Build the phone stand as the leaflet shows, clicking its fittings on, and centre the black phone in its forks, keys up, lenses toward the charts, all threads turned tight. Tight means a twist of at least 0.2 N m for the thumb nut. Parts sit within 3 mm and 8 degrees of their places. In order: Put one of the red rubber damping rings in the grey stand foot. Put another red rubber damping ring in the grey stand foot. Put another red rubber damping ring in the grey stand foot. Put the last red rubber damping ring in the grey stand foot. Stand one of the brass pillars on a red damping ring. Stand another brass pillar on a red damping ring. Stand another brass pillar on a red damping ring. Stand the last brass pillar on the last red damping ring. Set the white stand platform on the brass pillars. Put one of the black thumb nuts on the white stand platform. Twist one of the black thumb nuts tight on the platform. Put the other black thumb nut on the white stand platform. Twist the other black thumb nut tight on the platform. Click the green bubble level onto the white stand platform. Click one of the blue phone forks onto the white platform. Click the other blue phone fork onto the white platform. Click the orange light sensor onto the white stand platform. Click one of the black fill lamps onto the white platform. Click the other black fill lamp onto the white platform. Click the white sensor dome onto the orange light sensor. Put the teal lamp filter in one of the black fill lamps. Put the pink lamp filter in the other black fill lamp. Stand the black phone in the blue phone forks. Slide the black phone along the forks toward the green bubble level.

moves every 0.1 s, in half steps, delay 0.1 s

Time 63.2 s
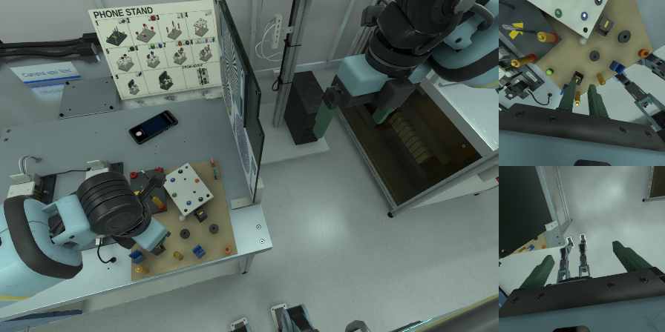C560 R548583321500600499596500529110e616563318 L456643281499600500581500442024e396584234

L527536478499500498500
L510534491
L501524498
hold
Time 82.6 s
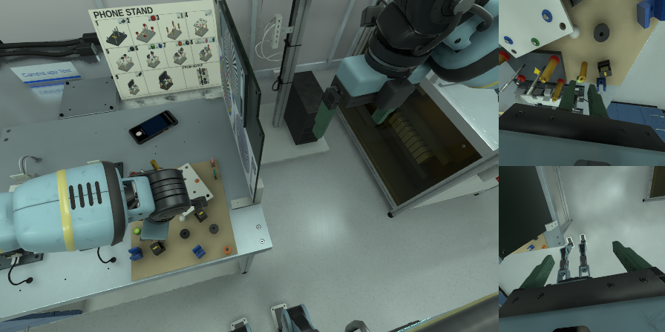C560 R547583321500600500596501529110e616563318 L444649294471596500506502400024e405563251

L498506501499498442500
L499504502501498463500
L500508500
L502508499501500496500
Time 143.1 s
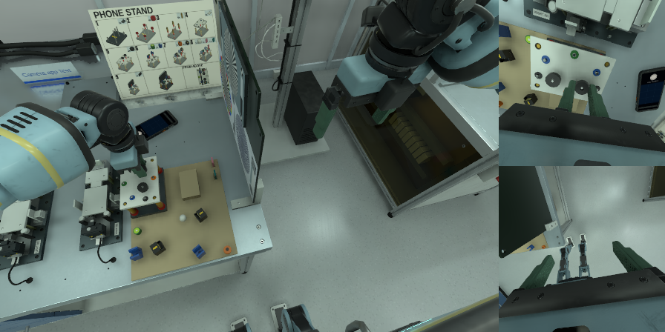C560 R548584321500600500596500529110e616563318 L433644329499600499493501600025e410571258

L499504502502614501500
L499502502502614501500
L499502504502614499500e498502499
L499502504502614499500
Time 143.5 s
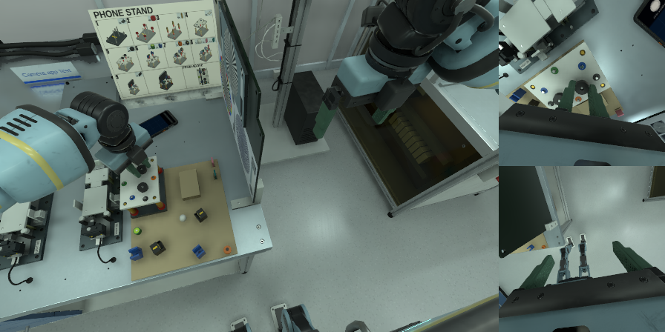C560 R548584321500600499596500529110e616563319 L433644329499600500569501572025e410571258

L499502504502614501500
L501502504502614501500e499502498
L502502506502616499500
L502502506502616499500
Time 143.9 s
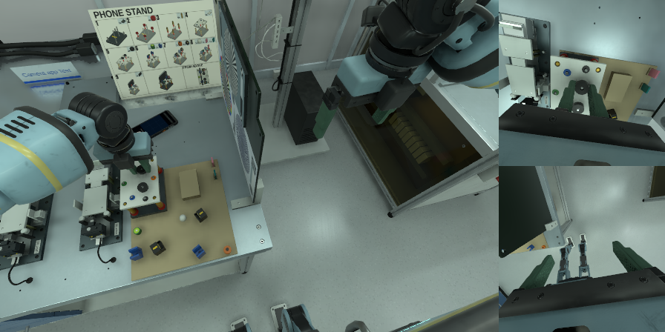C560 R547583321500600500596500529110e616563318 L433644329500600501600500497025e410572257

L502502506502614499500e500502500
L503502505502614499500
L503502505502614499500
L503502503502614499500e501502502
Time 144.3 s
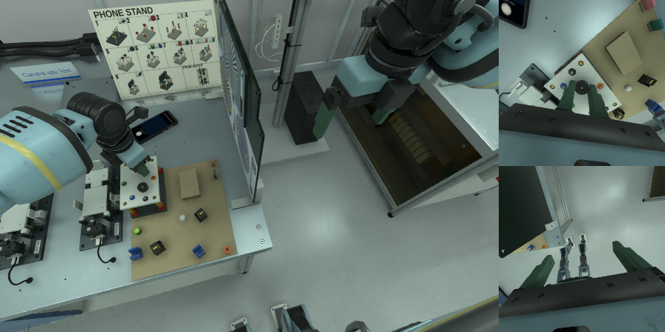C560 R547584321500600499596500529110e616563318 L433644329501600500564500423025e410573257

L503502503502614499500
L503502503502614499500
L505502503502614499500e501502502
L505502503502616499500
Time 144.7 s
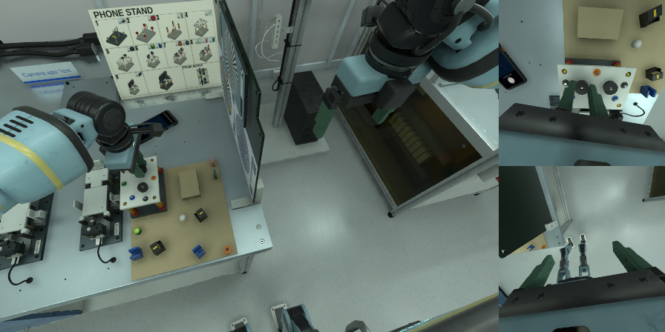C560 R547584321500600500596500529110e616563319 L433644329501600499487499401025e410573258

L504502501502616499500
L504502501502614499500e502502499
L504502501502614499500
L502502501502612499500
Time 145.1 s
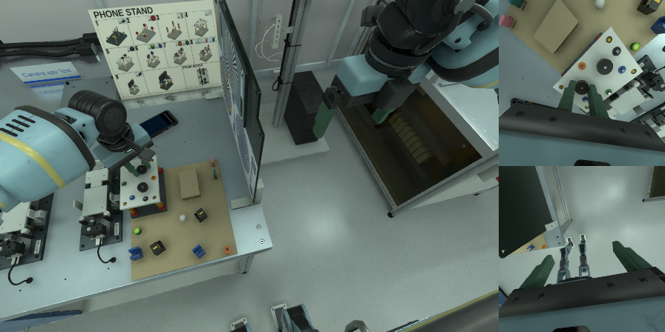C560 R547583321500600500596500529110e616563318 L433644329500600498417499444025e410574258

L502502501501600498500e500500500
L502502499501580498500
L502502499502546499500
hold
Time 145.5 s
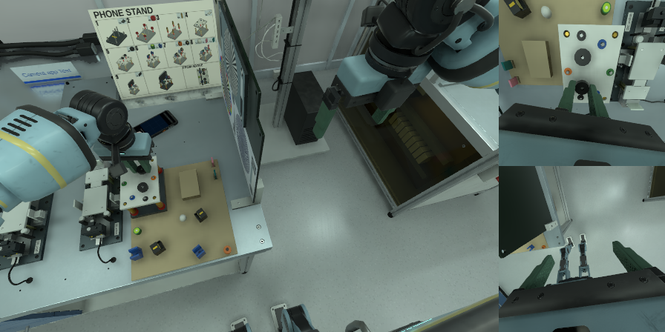C560 R548584321500600499596500529110e616563318 L433644329500600499400500506025e410574258

L502502499499504498500
hold
hold
L502502499499498498514
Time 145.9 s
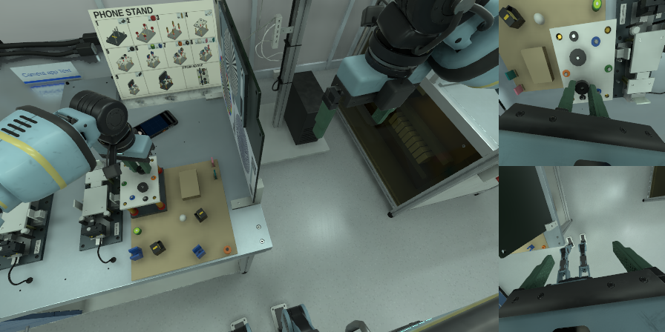C560 R548584321500600499596500529110e616563318 L433644329500600499400500510025e410574258

L502502499499498498507
hold
L500500500500500500500
L498500501500496500500
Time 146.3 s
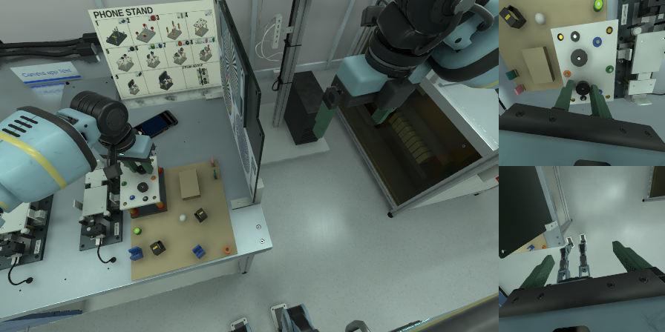C560 R548584322500600499596500529110e616563318 L433645329500600499400500509032e410574258

L498500501500470500500
L500500500500438500500
L500500500500410500500e500496500
L500500500499394498500
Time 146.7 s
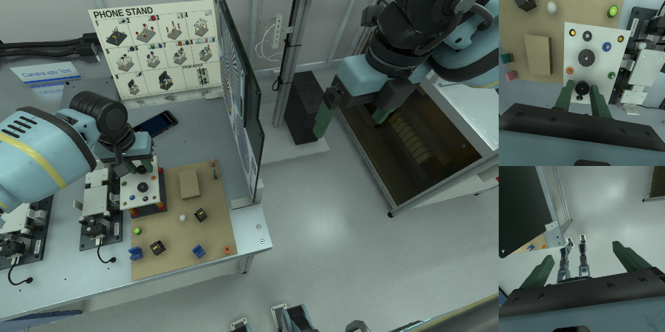C560 R547584321500600499596500529110e616563318 L433645329501600499405500469032e410574258

L501498502499388498500
L500502500498386501500e498496501
L500500500498386501500
L500500500500386500500
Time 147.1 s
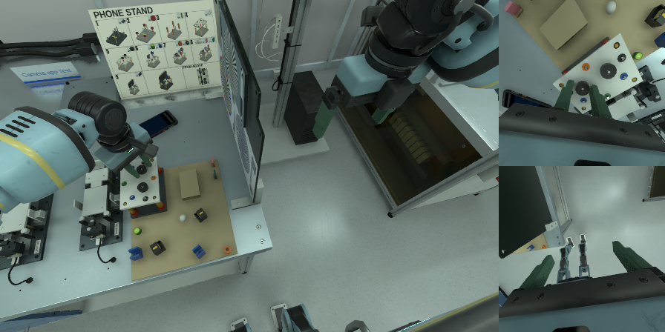C560 R548584322500600499596500529110e616563319 L433645329501600499460500408032e410574258

L501496502500386500500e499494496
L500500500499386498500
L501500502499386498500e500494500
L500502500499386498500
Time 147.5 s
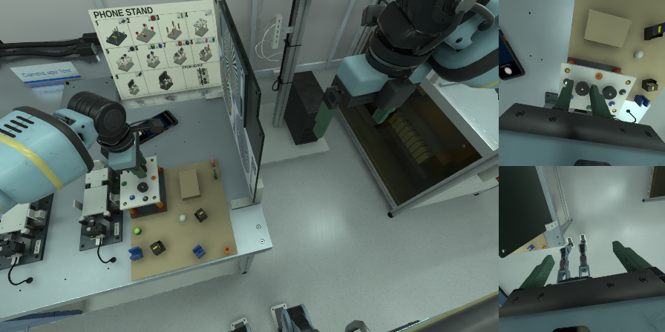C560 R547584321500600499596500529110e616563319 L433645329501600501543500409032e409573257

L500500500500386500500
L499500498498386501500e502496499
L500500500498386499500
L501498502499386498500
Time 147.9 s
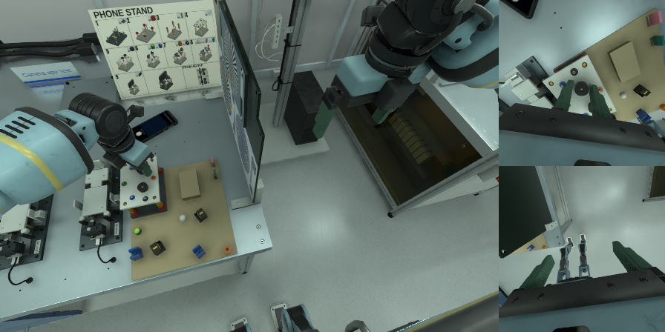C560 R547583321500600500596500529110e616563318 L433644329500600501596500472032e410572257

L500504500500386500500e501496502
L498500501500386500500
L500498500499386498500
L499500498499384498500e502494501
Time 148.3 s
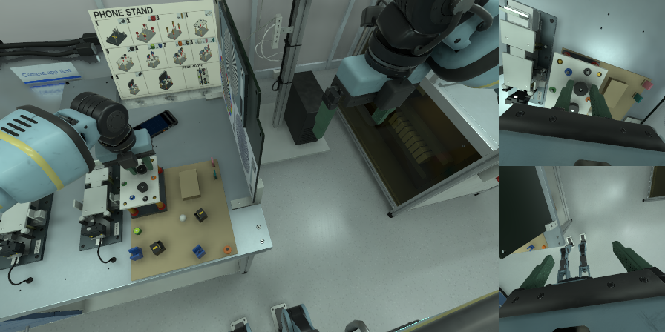C560 R548584322500600499596500529110e616563319 L433644329499600501585500553032e410572258

L499502498500384500500
L500500500500386500500
L500502500499386498500e503498503
L500500500499386498500
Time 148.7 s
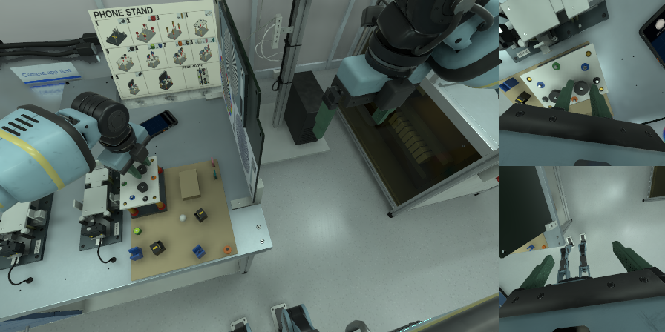C560 R547584321500600499596500529110e616563319 L433645329499600500515500599032e410571258

L500498500500386500500
L500500500500390500500e503496503
L500500500500402500500
L500500500499422498487
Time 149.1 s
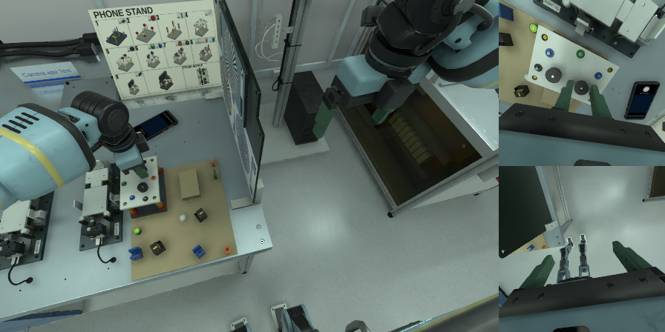C560 R548583321500600500596500529110e616563318 L433644329499600499440500580032e411570258

L502500499499454498500
hold
hold
L500498500500506500500
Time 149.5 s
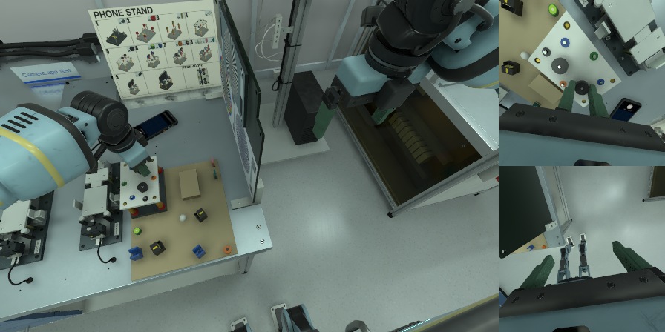C560 R547584321500600499596500529110e616563318 L433645329500600499425501566025e411571258

L500498500500532500491
L500498500501562502500e500496500
L500500500501588502500
L501500502501606502500
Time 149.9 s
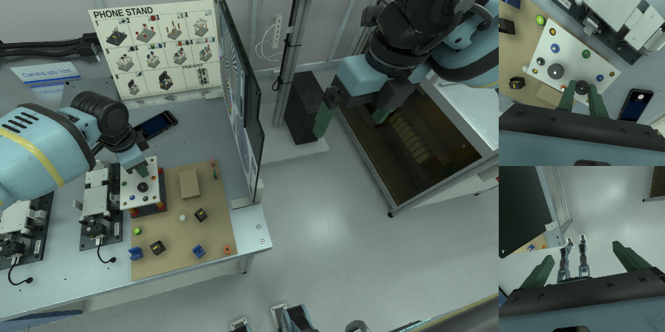C560 R548584322500600499596500529110e616563318 L433645329499600499458501591025e411571258

L499500502502612501500e498500499
L499498502502614499500
L499500502502614501500
L499500502502614501500e497500497
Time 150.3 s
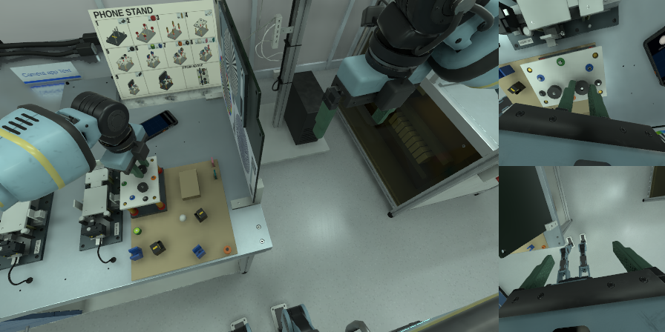C560 R548584321500600499596500529110e616563319 L433645329499600500539501592025e410572258

L499500504502614499500
L499500504502614499500
L499498504502614499500e497500497
L501498504502614499500
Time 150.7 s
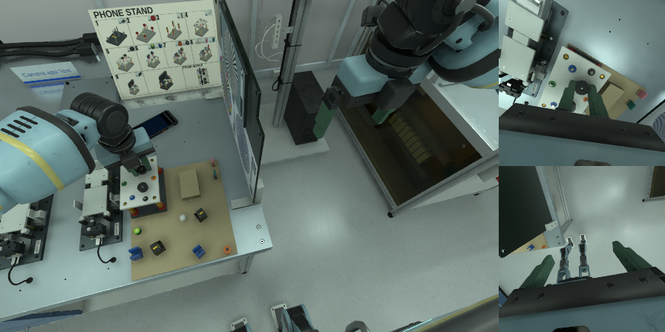C560 R547584321500600499596500529110e616563319 L433645329499600500595501531025e410572258

L501498504502614499500
L502498506502614499500e499500498
L502500506502614499500
L503500505502614499500
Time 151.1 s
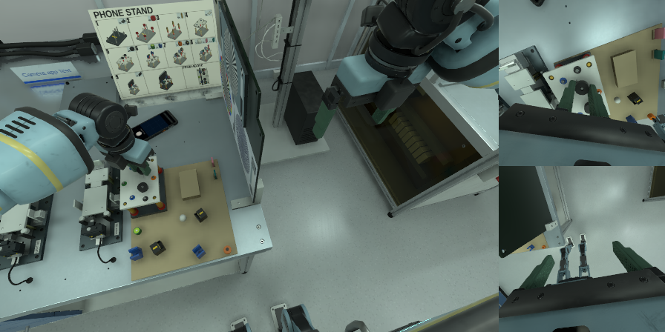C560 R547583321500600500596500529110e616563319 L433645329500600500586500449025e410573257

L503498503502614499500e498500499
L503498503502614499500
L503498503502614499500
L503498503502616499500e502500501
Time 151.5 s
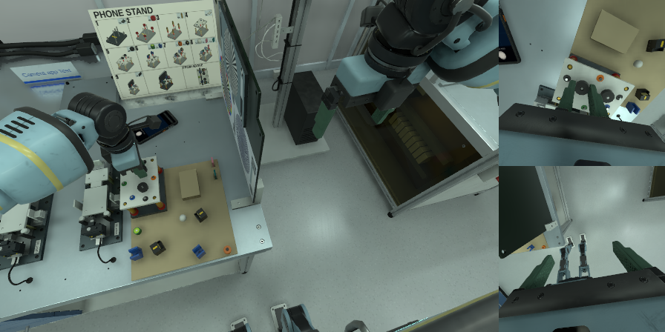C560 R547584322500600499596500529110e616563319 L433645329501600500520500402025e409574257

L505500503502616499500
L505500503502614499500
L504498501502614499500e501500502
L504498501502614499500
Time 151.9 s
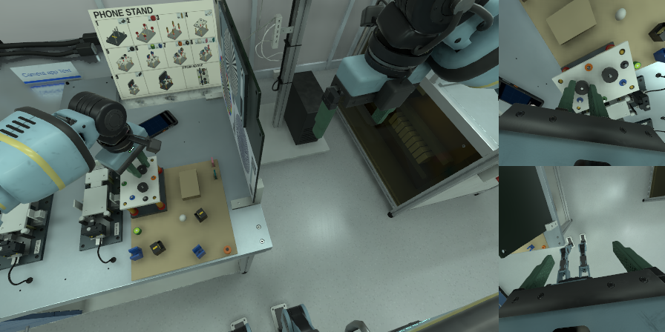C560 R547584321500600499596500529110e616563319 L433645329501600499439499421025e410574258

L504498501502614499500
L502500501502612499500e501500502
L502500499502598499500
L502500499502578499500
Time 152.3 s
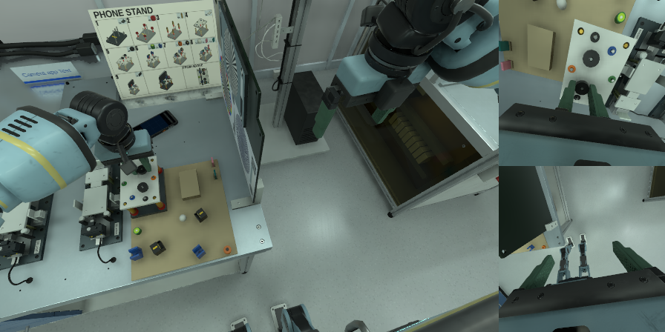C560 R548584321500600499596500529110e616563319 L433645329500600499401500488025e410574258

L502500499499546498500
hold
hold
hold
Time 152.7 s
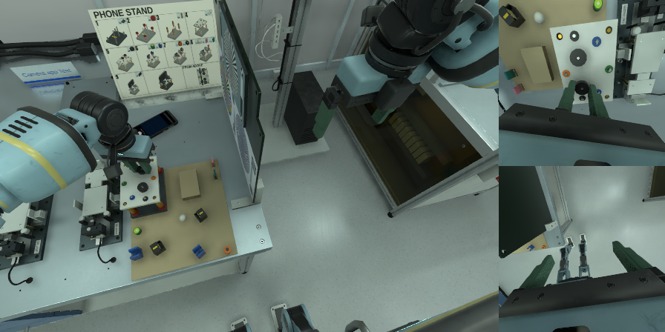C560 R547584321500600499596500529110e616563319 L433645329500600499400500509025e410574258

L502498499499500498514
L502498499500500500507
hold
hold
L498502501499484498500
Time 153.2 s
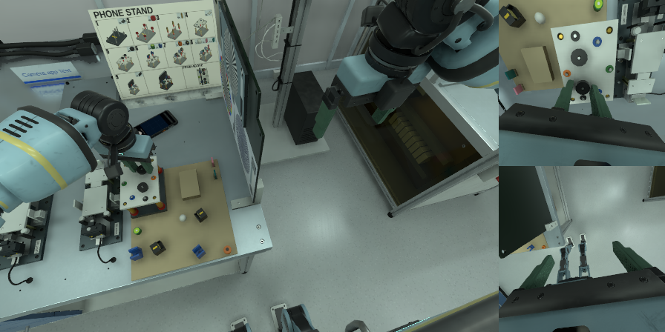C560 R548584321500600499596500529110e616563319 L433645329500600499400500509032e410574258

L498502501499454498500
L500500500500424500500e500494500
L500498500500402500500
L500498500499390498500
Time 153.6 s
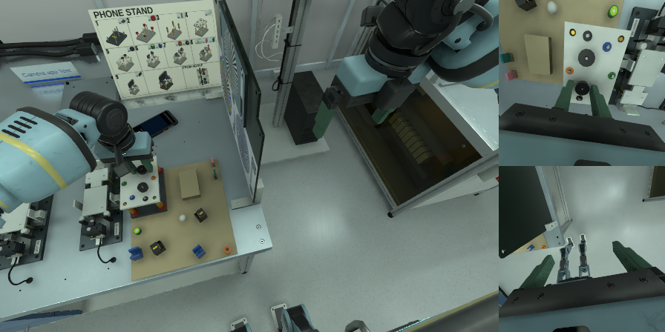C560 R547584322500600499596500529110e616563319 L433645329500600499405500469032e410574258

L500502500499386498500e499498498
L500500500498386501500
L501498502498386501500
L502502499499386498500e498498499
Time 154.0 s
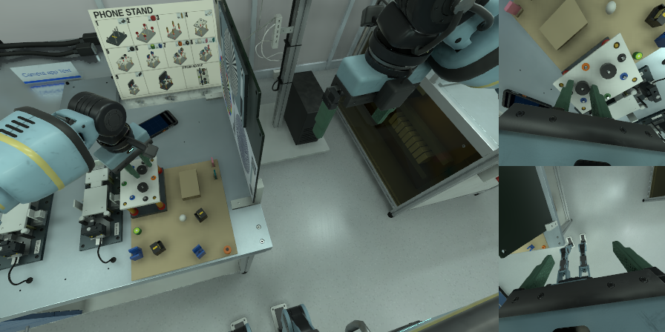C560 R547583321500600500596500529110e616563318 L433644329501600499460500408032e410574258

L500500500500386500500
L498498501500386500500
L500498500499384498500e500496500
L498500501499386498500
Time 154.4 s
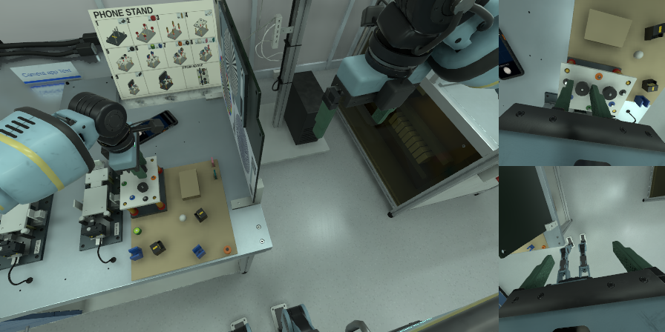C560 R547584321500600499596500529110e616563318 L433645329501600501543500410032e409573257

L500498500500386500500
L500502500498386501500e501494502
L500500500498386499500
L500498500499386498500
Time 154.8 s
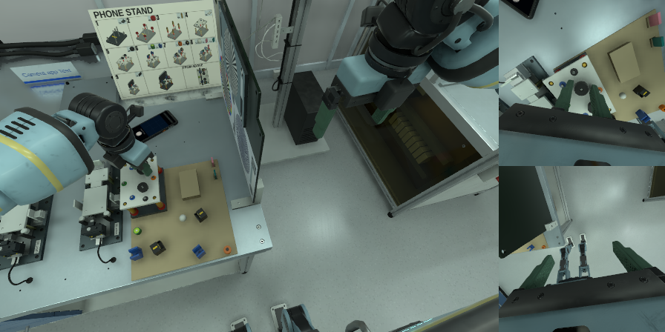C560 R548584322500600499596500529110e616563319 L433645329500600501596500472032e410572257

L500498500500386500500e500494500
L500500500500386500500
L500500500499386498500
L500498500499386498500e502494501
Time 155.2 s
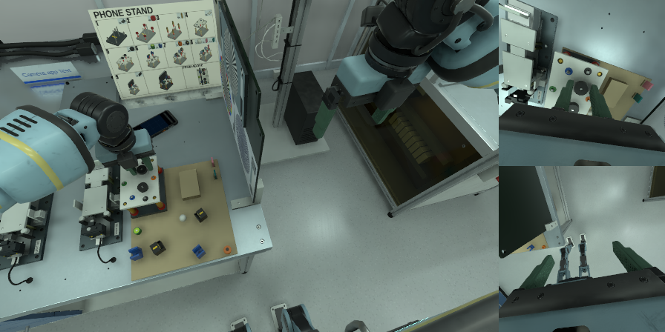C560 R548584321500600499596500529110e616563319 L433644329499600501584500554032e410572258

L498500499500386500500
L500498500500386500500
L500500500499386498500e503496503
L500500500499384498500
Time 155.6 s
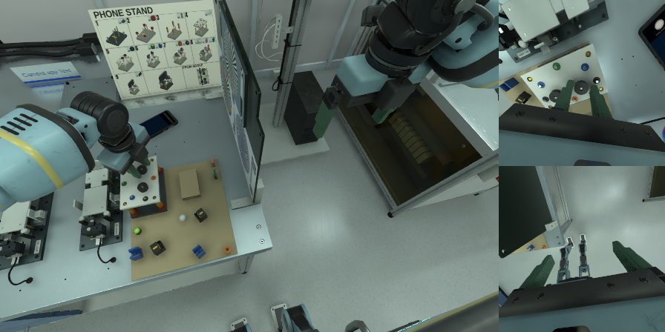C560 R547584321500600499596500529110e616563319 L433644329499600500515500599032e410571258

L500500500500386500500
L502502499500394500500e503496503
L500498500500410500500
L500498500499438498487
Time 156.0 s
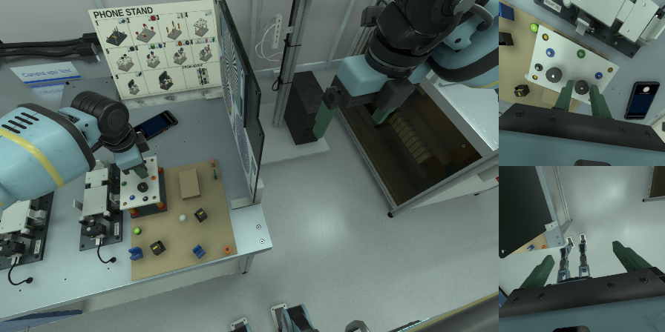C560 R547584321500600499596500529110e616563319 L433644329499600499439500580032e411570259

L500502500499470498500
L500502500500492500500
hold
L500502500500518500500
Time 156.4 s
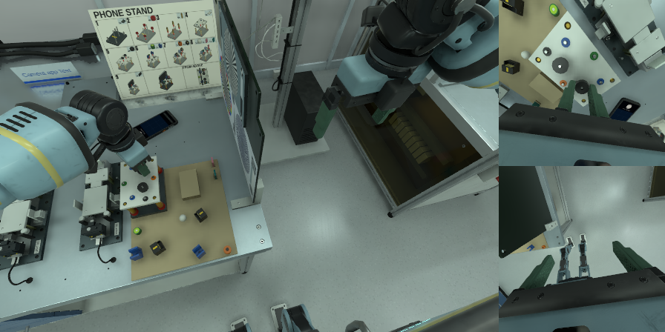C560 R548584321500600499596500529110e616563319 L433644329500600499424500565025e411570258

L500502500500548500490
L500502500500578500500e500500500
L500502500501600502500
L499502502501612502500
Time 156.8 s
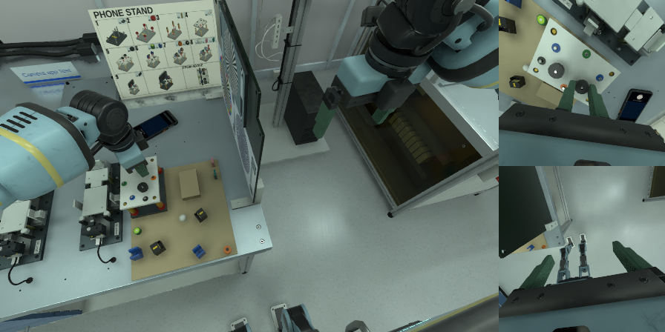C560 R548584321500600499596500529110e616563319 L433644329499600499457501590025e411570258

L499502502502614501500e498502499
L499502502502614499500
L499502502502614499500
L499502502502614501500e497500497
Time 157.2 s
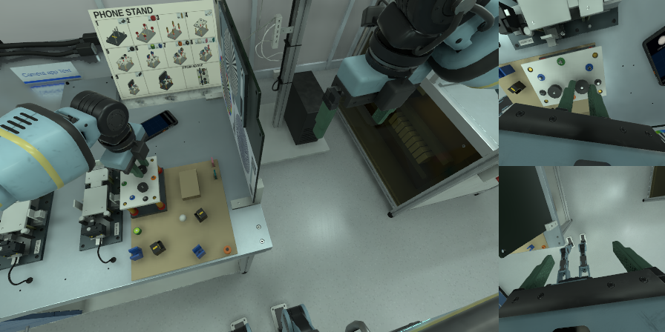C560 R548584321500600499596500529110e616563319 L433644329499600500539501592025e410572258

L499502504502614501500
L499502504502614499500
L499502504502614499500e498502499
L501502504502614499500
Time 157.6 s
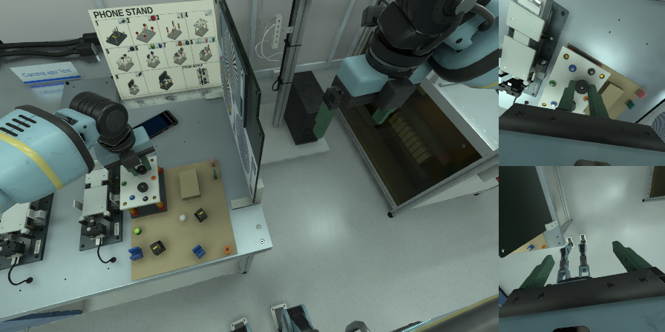C560 R548584321500600500596500529110e616563319 L433644329499600500595501532025e410572257

L501502504502616499500
L501502504502616499500e499504498
L501502504502614499500
L503502505502614499500
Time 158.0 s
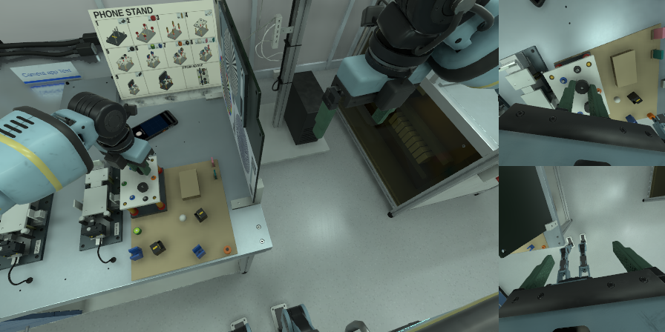C560 R547583321500600500596500529110e616563318 L433644329500600500586500449025e410572257

L503502503502614499500e500502500
L503502503502614499500
L503502503502616499500
L503502503502616499500e501502502
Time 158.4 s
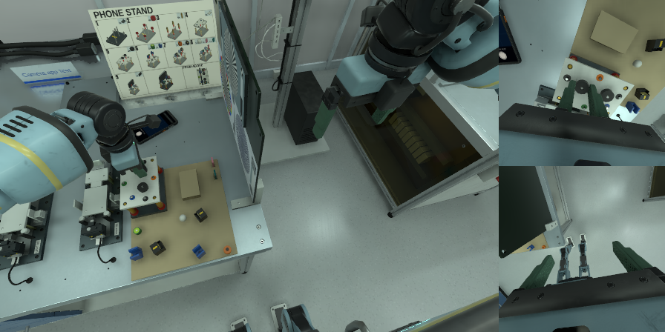C560 R547584321500600499596500529110e616563319 L433644329501600500519499402025e410573257

L505502503502614499500
L504502501502614499500
L504502501502614499500e500502500
L504502501502614499500
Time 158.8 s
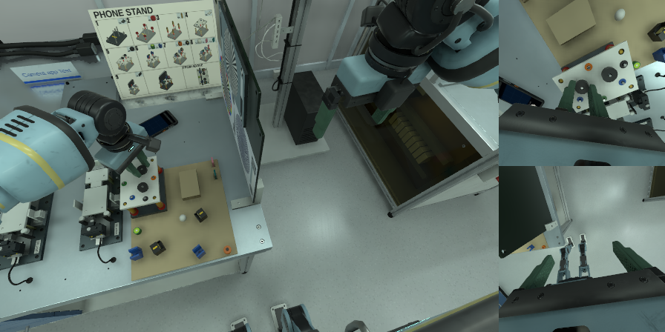C560 R547584322500600499596500529110e616563319 L433644329501600499439499421025e410574258

L502502501502616499500
L502502501501606498500e500500500
L502502499501590498500
L502502499502564499500
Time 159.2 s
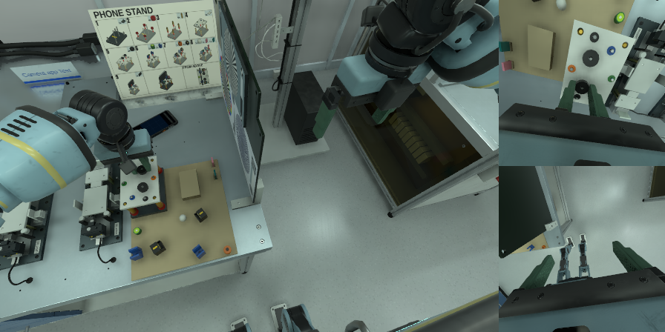C560 R548584321500600499596500529110e616563319 L433644329500600498401500489025e410574258

L502502499499530498500
hold
hold
L502502499499500498514
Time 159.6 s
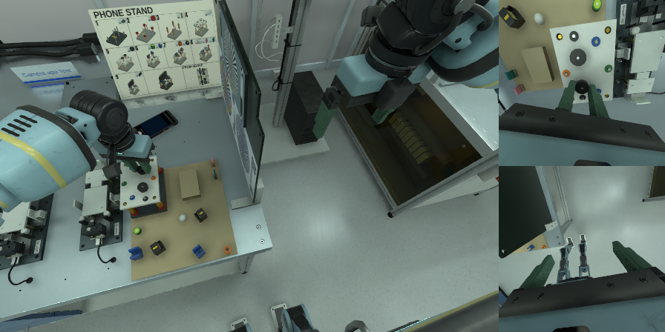C560 R548584321500600499596500529110e616563319 L433644329500600499400500510025e410574258

L502502499499500498507
hold
hold
L498498501500494500500
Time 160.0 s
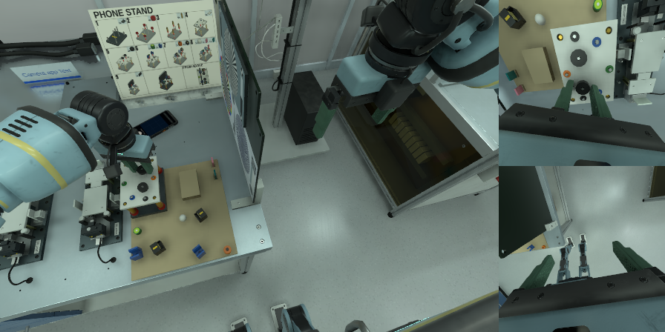C560 R548584322500600499596500529110e616563319 L433645329500600498400501510032e410574258

L498500501500468500500
L500500500500438500500
L500500500500412500500e499494498
L500500500500396500500
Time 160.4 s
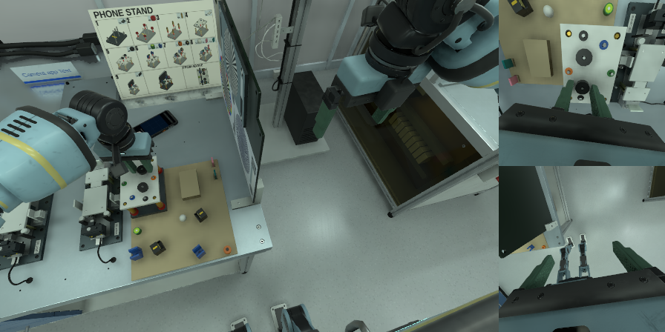C560 R547584321500600499596500529110e616563319 L433645329501600499402500478032e410574258

L500500500500388500500
L500502500498386499500e499498498
L500500500499386498500
L501498502500386500500
